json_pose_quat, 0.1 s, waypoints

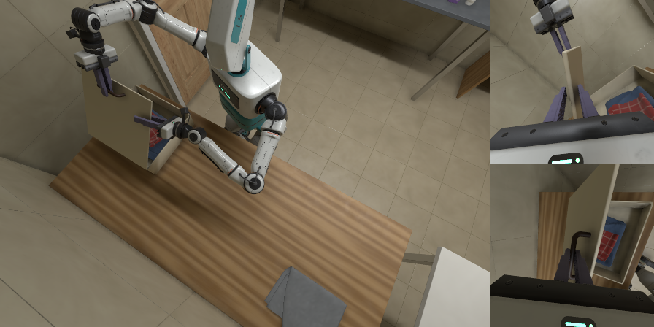R 560 -235 378, 39 15 -91, -85 -32 -42, 12. L 516 -91 321, 54 -84 0, -67 -43 -61, 31. Base. Camera 462 571 1119, -19 -27 -94, -79 62 -1
{"right": {"position": [0.560, -0.235, 0.378], "rotation": [0.177, -0.803, 0.556, -0.120], "gripper": 0.012}, "left": {"position": [0.516, -0.091, 0.321], "rotation": [0.119, 0.480, -0.520, 0.697], "gripper": 0.031}, "base": [0.000, 0.000, 0.000]}

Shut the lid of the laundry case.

{"right": {"position": [0.561, -0.235, 0.378], "rotation": [0.175, -0.807, 0.550, -0.123], "gripper": 0.009}, "left": {"position": [0.517, -0.091, 0.320], "rotation": [0.122, 0.482, -0.518, 0.696], "gripper": 0.052}}
